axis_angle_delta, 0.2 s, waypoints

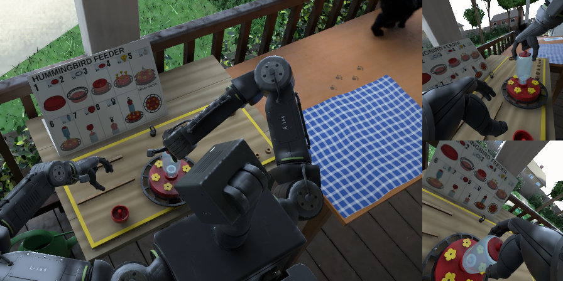R 459 -76 186, 0 2 -100, 93 -37 -1, 47, tips -2 9 102, 23 66 105, 7 71 105, -9 36 47, -18 35 43. L 470 130 173, -32 -39 -87, -77 64 0, 50, tips 13 -8 104, 20 -71 105, 5 -70 105, -8 -34 55, -18 -33 50. Base. Camera -196 277 1281, 47 -36 -81, -51 -85 8

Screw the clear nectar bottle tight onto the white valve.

right position: -0.1 -0.3 -0.6; rotation: -0.14 0.01 -0.99 3.4; gripper: 3.2; thumb: 2.4 4.3 -1.3; index: -0.5 -2.0 -0.4; middle: -0.2 -2.3 -0.6; ring: 0.0 0.0 0.0; little: 0.0 0.0 0.0
left position: 0.0 -0.2 0.0; rotation: 1.00 -0.02 -0.08 0.1; gripper: 5.0; thumb: 0.0 0.0 0.0; index: 0.1 0.0 -0.1; middle: 0.0 0.0 0.0; ring: 0.0 0.0 0.0; little: 0.0 0.0 0.0
base: 0.0 0.0 0.0
